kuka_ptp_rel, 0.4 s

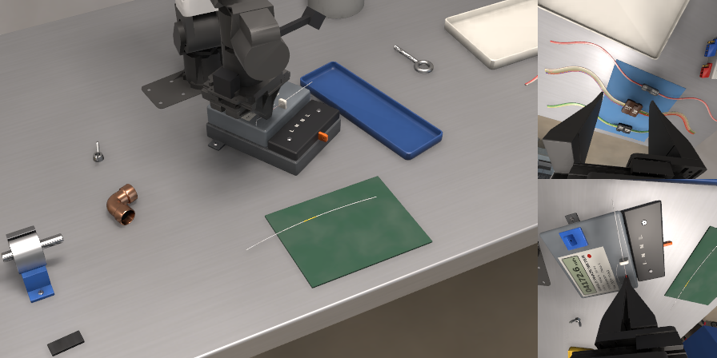R joints -13 -9 125 64 90 56, 267 -309 71, 2 0 -100, 93 36 2, 0. L joints 0 25 74 81 88 3, 397 294 117, -2 -3 -100, -6 100 -3, 75. Camera 1106 -816 852, -63 38 -68, 53 84 -2

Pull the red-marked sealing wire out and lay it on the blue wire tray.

R: PTP_REL {A1 -7.62, A2 6.18, A3 -6.08, A4 -0.25, A5 0.00, A6 -7.45}
